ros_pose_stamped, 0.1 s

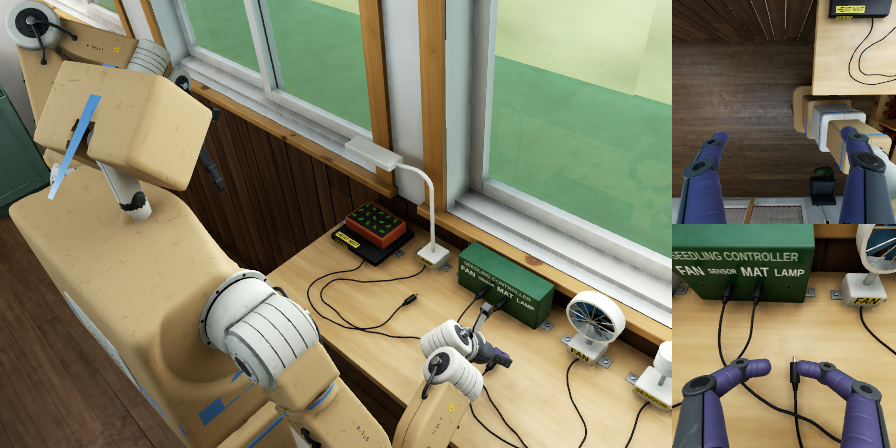R 451 -333 51, 66 5 -75, 1 -100 -6, 25, tips 0 -21 130, 0 20 131. L 277 342 296, 0 0 -100, 0 -100 0, 126, tips 0 75 146, 0 -74 147. Base. Camera -181 -715 1058, 46 59 -66, 71 -69 -13
right_pose: {position: {x: 0.4512, y: -0.3330, z: 0.0505}, orientation: {x: -0.935, y: 0.006, z: -0.353, w: 0.027}}
right_gripper: {position: 0.0250}
right_thumb: {thumb_x: 0.0000, thumb_y: -0.0213, thumb_z: 0.1295}
right_index: {index_x: 0.0000, index_y: 0.0203, index_z: 0.1306}
left_pose: {position: {x: 0.2771, y: 0.3416, z: 0.2959}, orientation: {x: 1.000, y: 0.001, z: -0.001, w: 0.000}}
left_gripper: {position: 0.1261}
left_thumb: {thumb_x: 0.0000, thumb_y: 0.0746, thumb_z: 0.1460}
left_index: {index_x: 0.0000, index_y: -0.0741, index_z: 0.1465}
base: {forward: 0.0000, left: 0.0000, turn_left: 0.000}

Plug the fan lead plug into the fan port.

right_pose: {position: {x: 0.4256, y: -0.3438, z: 0.0451}, orientation: {x: -0.939, y: -0.010, z: -0.344, w: 0.008}}
right_gripper: {position: 0.0252}
right_thumb: {thumb_x: 0.0000, thumb_y: -0.0214, thumb_z: 0.1295}
right_index: {index_x: 0.0000, index_y: 0.0204, index_z: 0.1305}
left_pose: {position: {x: 0.2772, y: 0.3417, z: 0.2959}, orientation: {x: 1.000, y: 0.001, z: -0.001, w: 0.000}}
base: {forward: 0.0000, left: 0.0001, turn_left: 0.000}
